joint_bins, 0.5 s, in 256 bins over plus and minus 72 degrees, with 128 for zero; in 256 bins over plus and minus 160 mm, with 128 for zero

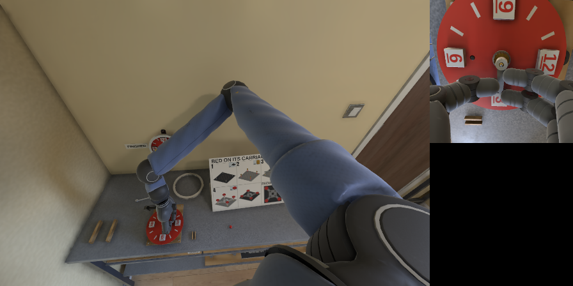R joints 89 21 -118 119 -65 -14 -148, 545 -28 50, 0 0 -100, 89 -45 0, 2, tips 0 -14 158, 15 11 160, -15 10 160. Torso joints 793. Base. Camera 132 -46 840, 67 -38 -63, -49 -87 0

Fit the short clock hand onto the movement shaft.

128 128 128 127 128 128 128 1 128 128 128 128 128 128 128 128 128 128 128 128 128
